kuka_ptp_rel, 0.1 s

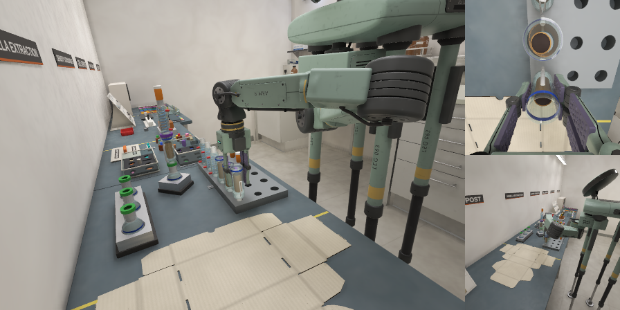R joints -73 106 75 142 69 87 20, 514 -9 880, 0 0 -100, -100 1 0, 35. Torso joints 608. Base. Camera 758 586 1200, -34 -87 -36, -91 40 -8

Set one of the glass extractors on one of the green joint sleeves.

PTP_REL {A1 -0.14, A2 0.94, A3 -3.03, A4 -1.58, A5 -2.87, A6 1.72, A7 0.70}
GRIP(31.4)
